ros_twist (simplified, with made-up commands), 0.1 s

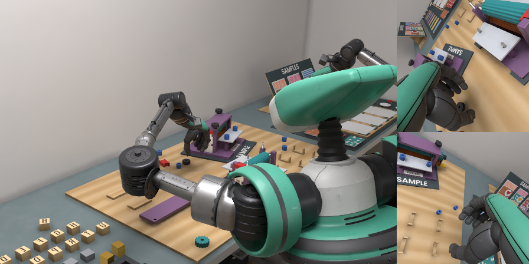R 569 -360 1050, -1 0 -100, 100 8 -1, 45, tips 15 17 124, 21 77 126, 4 77 126, -13 76 122, -27 79 109. L 638 67 922, 19 1 -98, -20 98 -3, 37, tips 15 -21 124, 21 -73 125, 4 -73 126, -12 -73 122, -28 -75 109. Base. Camera -663 769 1566, 82 -45 -37, -47 -88 2

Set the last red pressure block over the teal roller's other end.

right_twist: {linear: {x: 0.000, y: 0.000, z: 0.000}, angular: {x: 0.00, y: 0.00, z: 0.00}}
right_gripper: {position: 0.045}
right_thumb: {thumb_x: 0.000, thumb_y: 0.000, thumb_z: 0.000}
right_index: {index_x: 0.000, index_y: 0.000, index_z: 0.000}
right_middle: {middle_x: 0.000, middle_y: 0.000, middle_z: 0.000}
right_ring: {ring_x: 0.000, ring_y: 0.000, ring_z: 0.000}
right_little: {little_x: 0.000, little_y: 0.000, little_z: 0.000}
left_twist: {linear: {x: 0.190, y: 0.092, z: -0.069}, angular: {x: 0.08, y: -0.26, z: -0.21}}
left_gripper: {position: 0.038}
left_thumb: {thumb_x: 0.000, thumb_y: 0.000, thumb_z: 0.000}
left_index: {index_x: 0.000, index_y: 0.000, index_z: 0.000}
left_middle: {middle_x: 0.000, middle_y: 0.000, middle_z: 0.000}
left_ring: {ring_x: 0.000, ring_y: 0.000, ring_z: 0.000}
left_little: {little_x: 0.000, little_y: 0.000, little_z: 0.000}
cmd_vel: {linear: {x: 0.000, y: 0.000}, angular: {z: 0.00}}
